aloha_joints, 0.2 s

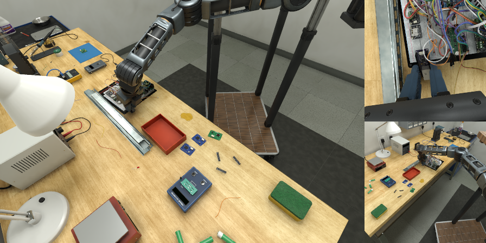R joints 89 87 -104 62 72 -80 -75, 591 -665 31, -22 -31 -93, -79 61 -1, 21. Torso joints 371. Camera 1158 -374 603, -64 -8 -77, -4 100 -7
[1.555, 1.525, -1.821, 1.081, 1.259, -1.404, -1.304, 0.22, 0.371]

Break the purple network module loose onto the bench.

[1.555, 1.525, -1.821, 1.081, 1.259, -1.404, -1.304, 0.36, 0.371]
